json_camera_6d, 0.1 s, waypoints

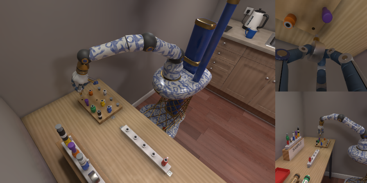R -363 -13 883, -40 64 65, -61 34 -71, 11, tips 0 -28 146, 5 3 145, -4 4 145. Base. Camera 1587, 7 -70 -71
{"arm": {"position": [-0.363, -0.013, 0.883], "rotation": [0.678, 0.689, -0.257, -0.615, 0.340, -0.711], "gripper": 0.011, "thumb": [0.000, -0.028, 0.146], "index": [0.005, 0.003, 0.145], "middle": [-0.004, 0.004, 0.145]}, "base": [0.000, 0.000, 0.000]}

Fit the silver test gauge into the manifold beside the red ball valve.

{"arm": {"position": [-0.284, 0.011, 0.823], "rotation": [0.677, 0.687, -0.264, -0.613, 0.329, -0.718], "gripper": 0.036, "thumb": [0.000, 0.008, 0.125], "index": [-0.031, -0.018, 0.104], "middle": [0.031, -0.018, 0.104]}, "base": [0.000, 0.000, 0.000]}
